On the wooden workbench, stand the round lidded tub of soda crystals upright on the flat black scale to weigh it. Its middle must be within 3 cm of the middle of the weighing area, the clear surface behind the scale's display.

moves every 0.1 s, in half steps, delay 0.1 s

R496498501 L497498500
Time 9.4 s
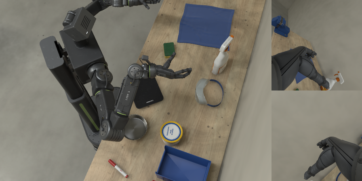C563 R522770413578501562562510422081t513490603i518589604m503590605r489590602l476588586e441810352 L493813536579501438439482422081t513510603i518411604m503411605r489410602l476412586e406858587

Rt500499500i500502500
Rt500493497i500508496m500505498r500502499
Rt500487493i500515492m500511494r500508496l499504497
Rt499484489i500519487m500517488r500512493l499509493 L497500502
Rt500486489m500512490r500517488l498515486
Ri500509492m500509493l499513488
Rt500496496i500504496m500506496r500508493
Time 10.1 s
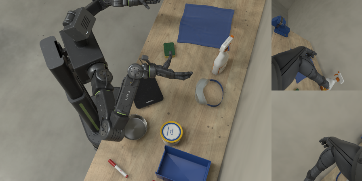C563 R522770413578501562562510422081t512473593i518606594m503605595r489603595l476595581e441810352 L493813536579501438439482422081t513510603i518411604m503411605r489410602l476412586e406858587

Rt500498498
Ri500500499l499503496
R498496501r500501499l499503496 L497496500
R497488500e501490502 L497488500e502490499
R497478500e500478500 L497478500e500478500
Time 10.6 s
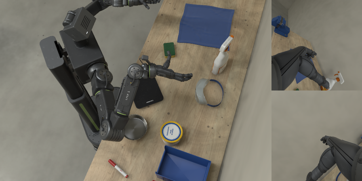C563 R522770413578501562562510422081t512469589i518610590m503611591r489611588l475603573e441810352 L493813536579501438439482422081t513510603i518411604m503411605r489410602l476412586e406858587

R497464500e497464500 L497464500e500464500
R496452501e503454500 L496452501e500454500
R496440501e510448503 L496440501e504444499
R496432501e515446503 L498432501e507440499
R497430502e512444503 L498432501e506438501
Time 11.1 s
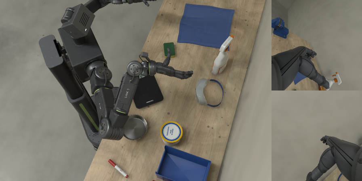C563 R522763413579501562561510422081t512469589i518610590m503611591r489611587l475604572e442804352 L493805536579501438439482422081t513510603i518411604m503411605r489410602l476412586e406851587

R498436501e510444503 L498436501e503440500
R497440500e503442500 L496440501e500442500
R496440501e500442500 L496440501e500442500
R496442501e497442500 L496444501e497444500
R496442501e500442500 L497442500e500444500
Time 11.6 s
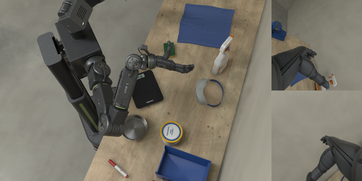C563 R522750413579501562562510422081t512469589i518610590m503611591r489611587l475604571e443792353 L493793536579501438439482422081t513510603i518411604m503411605r489410602l476412586e407839587

R496442501e503444500 L497442500e500444500
R496440501e503444500 L497440500e502442499
R497438500e503442500 L497440500e500440500
R497438500e501440502 L496438501e500440500
R497440500e503442500 L496440501e500442500
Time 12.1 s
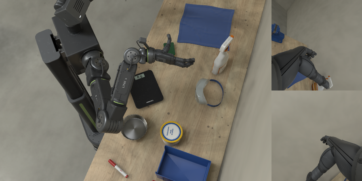C563 R522738413578501562562510422081t512469589i518610590m503611591r489611587l474604571e443781353 L493781536579501438439482422081t513510603i518411604m503411605r489410602l476412586e407827587

R496442501e501442502 L496440501e500442500
R496442501e500442500 L497444500e500444500
R497442502e500442500 L498442501e500444500
R496442501e500442500 L498444501e500444500
R496442501e503444500 L497442502e500444500
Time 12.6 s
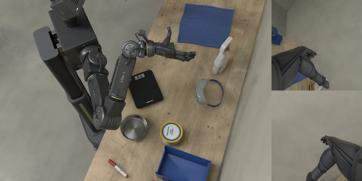C563 R522727413578501562562510422081t512469589i518610590m503611591r489611587l474605571e443769353 L493770536579501438439482422081t513510603i518411604m503411605r489410602l476412586e407815587

R496444501e500444500 L496446501e497446500
R496446501e497444500 L496446501e497446500
R496452501e490444497 L496452501e494450499
R496460501e488448497 L496460501e493456501
R497472500e492464499 L496472501e494470499
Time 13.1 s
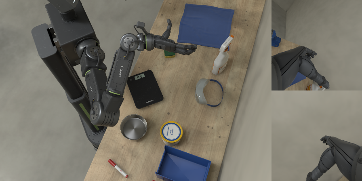C563 R522716413578501562562510422081t512469589i518610590m503611591r489611587l474605571e442758353 L493759536579501438439482422081t513510603i518411604m503411605r489410602l476412586e407804587

Le497484500
hold
hold
hold
R496498501 L497498500
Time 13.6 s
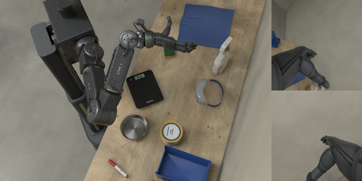C563 R522713413578501562562510422081t512469589i518610590m503611591r489611587l474605571e441753352 L493756536579501438439482422081t513510603i518411604m503411605r489410602l476412586e406801587

hold
hold
R497498502499500498500
R505502506496500498500
R514508515491500495500
R526514523483502491500
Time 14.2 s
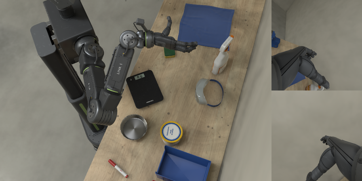C563 R522713413579501562562510422081t512469589i518610590m503611591r489611587l474605571e441753352 L493756536579501438439482422081t513510603i518411604m503411605r489410602l476412586e406801587

R536522533477502487500
R545530541474502482500
R551542546470504478500
R552552551468506475500
R550562548468510472500e587590537
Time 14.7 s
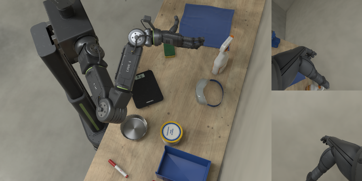C563 R530718419579503561561492421081t512469589i518610590m503611591r489611587l474605571e451757355 L493756536579501438440482422081t513510603i518411604m503411605r489410602l476412586e406801587

R543572542471514469500e576608542
R533582533474520467500e561626546
R521594517476526466500e541648549
R505606494480536468500e515668552
R489624470484546472500e482686555
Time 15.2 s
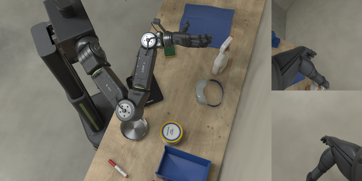C563 R539732427585498552548464420081t512469589i518610590m503611591r489611587l474605571e466778363 L493756536579501438440482422081t513510603i518411604m503411605r489410602l476412586e406801587

R475652441492554483500e442700563
R465684419504558499500e402702569
R457714399519558518500e365692577
R451738391533552535500e340666584
R439752388541548547500e323636589
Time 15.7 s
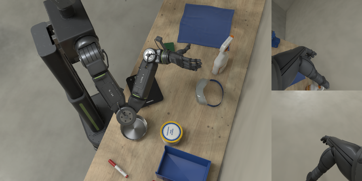C563 R536763415597493521516457411081t512469589i518610589m503611591r489611587l474605571e454816374 L493756536579501438439482423081t513510603i518411604m503411605r489410602l476412586e406801587

R424754392548544552500e318602591
R403746398548546552500e320572591
R385726404544546550500e329546590
R373702414537546545500e344524586
R368672425531542539500e360508578
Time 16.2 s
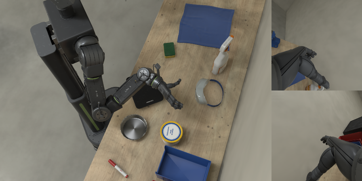C563 R521813393597523493496487401081t512469589i518610590m503611591r489611587l474605571e417836391 L493756536579501438439482423081t513510603i518411604m503411605r489410602l476412586e406801587

R374640436523538533500e382496569
R388608450516532528500e409490558
R411580463512526521500
R439552477509518515500
R465528487
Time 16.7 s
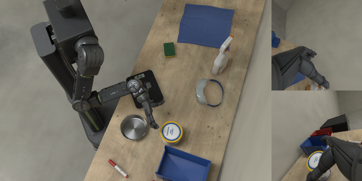C563 R497841380585546475473499404081t512469589i518610590m503611591r489611587l474605571e393836403 L493756536579501438439482422081t513510603i518411604m503411605r489410602l476412586e406801587

hold
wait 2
R499500498
hold
R500506497500502500500
R505516496499504498500
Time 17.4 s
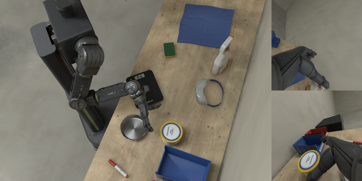C563 R493845378582550473469500405081t512469589i518610590m503611591r489611587l474605571e391835405 L493756536579501438439482422081t513510603i518411604m503411605r489410602l476412586e406801587

R511536491498510497500
R517558487498520494500
R527580482497528492500
R534592479496534488500
R538596478494534489500
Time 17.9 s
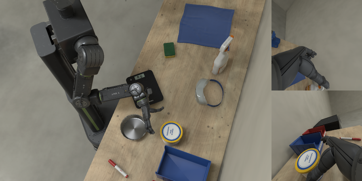C563 R496853376581548465460500408081t512469589i518610590m503611591r489611587l474605571e395838410 L493756536579501438439482422081t513510603i518411604m503411605r489410602l476412586e406801587

R542594475497528492500e581528546
R539584475499518496500e572520530
R534566476
R528548478
R522534480
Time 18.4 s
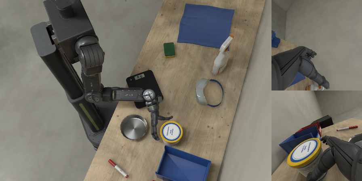C563 R504871371576542450445500416081t512469589i518610590m503611591r489611587l474605571e410844418 L493756537579501438439482422081t513510603i518411604m503411605r489410602l476412586e406801587

R519524485500500500500
hold
hold
hold
R499500498
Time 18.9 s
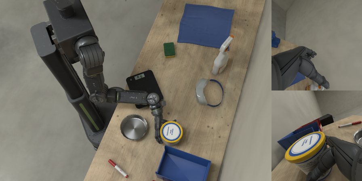C563 R508876368576542450445500417081t512469589i518610590m503611591r489611587l474605571e415844417 L493756536579501438439482422081t513510603i518411604m503411605r489410602l476412586e406801587

hold
Rt500502502i500498502m500498502r500498502l501498503
Rt500505504i500495504m500494504r500495504l501495505
Rm500494504l501495505
Rt500503503i500495504m500494504r500495504l501497504
Rt500502502i500496504m500495504r500496504l501498502
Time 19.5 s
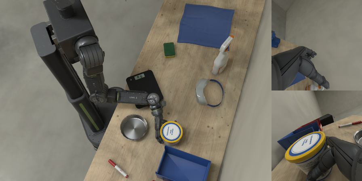C563 R508876368576542450445500417081t512473592i518606593m503605595r489607591l476600576e415844416 L493756536579501438439482422081t513510603i518411604m503411605r489410602l476412586e406801587

Ri500496503m500496503r500496503l501498503
Rt500502502i500494504m500495504r500495504l500497503
Rt500503502i500499500m500495503r500495504l500496504
Rt500504503m500495503r500495503l500495504
Rt500504503i500502499m500495503r500494504l500495504
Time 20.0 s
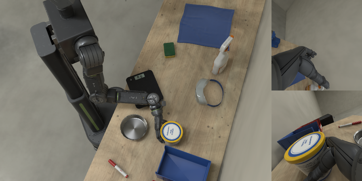C563 R508876368576542450445500417081t512476596i518601597m503598601r489599597l476595581e415844416 L493756536579501438439482422081t513510603i518411604m503411605r489410602l476412586e406801587

Rt500504502m501500500r500494503l500492506
Rt500505503m500500499r500494503
Rt500504502r500497501
Rt500503502r500499500l500498501
Rt500504502
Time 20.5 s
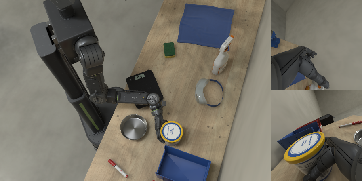C563 R508876368575542450445500417081t512483600i518603596m503598600r489594600l476586587e415844416 L493756536579501438439482422081t513510603i518411604m503411605r489410602l476412586e406801587

Rt500504502m500501500
Rt500506503r500499500l500501500
hold
Rt501510503i500494503m500498501l500506496
Rt501523504i500488505m500494501r500497501
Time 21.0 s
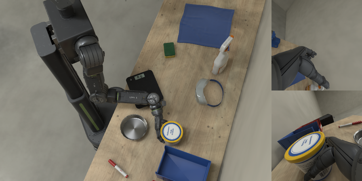C563 R508876368576542450445500417081t512486602i518603596m503599600r489596599l476586587e415844416 L493756537579501438439482422081t513510603i518411604m503411605r489410602l476412586e406801587

Rt501534503i500483506m500490502r500495502
Rt501533502m500489502r501494502
hold
Rr501494502
Rr500494502
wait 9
R498498497t500531502i499487505r501493502
hold
hold
hold
R497490500
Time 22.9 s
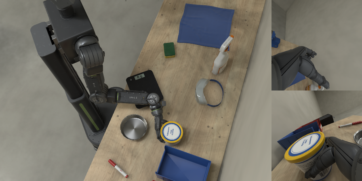C563 R508876368575542450445500417081t512491603i517599598m503597601r489594600l477591584e415844416 L493756536579501438439482422081t513510603i518411604m503411605r489410602l476412586e406801587

R497480500
R494464502i500488504
R491450505
R485440509
R480438510t504530502m501489502
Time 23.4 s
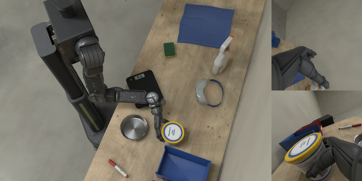C563 R507871368575543450445500417081t509493603i517598598m503597601r489594600l477591584e414844417 L493756536579501438439482422081t513510603i518411604m503411605r489410602l476412586e406801587

R480446510
R482458509
R489474506
hold
hold
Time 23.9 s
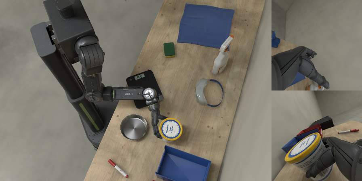C563 R504862370575543450445500417081t510493603i517598598m503597601r489594600l477591584e410844418 L493756536579501438439482422081t513510603i518411604m503411605r489410602l476412586e406801587

Rt505529502i500490504r500493502
hold
hold
R497490512500498500500
R498486527499494498500e493498501
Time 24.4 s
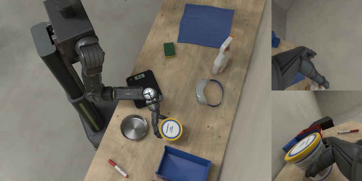C563 R504862370575543450445500417081t512493604i517598598m502597601r488593600l477591584e410844418 L493756536579501438439482422081t513510603i518411604m503411605r489410602l476412586e406801587

R496480544499486498500e477494487
R494478551499476498500e463490478
R490478553498466497500t502529502e448484472
R488478550499458496500e439478464
R487480548499454496500e435470446
